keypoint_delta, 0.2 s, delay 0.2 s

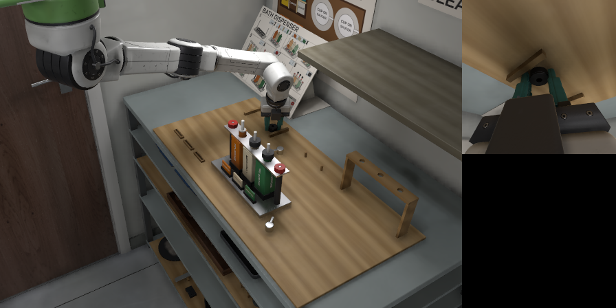R 150 923 1358, -1 97 26, -100 0 -2, 32. Base. Camera 950, 0 61 79, 100 0 0

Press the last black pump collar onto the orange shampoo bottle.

R496484499491499499510499499 B500500500
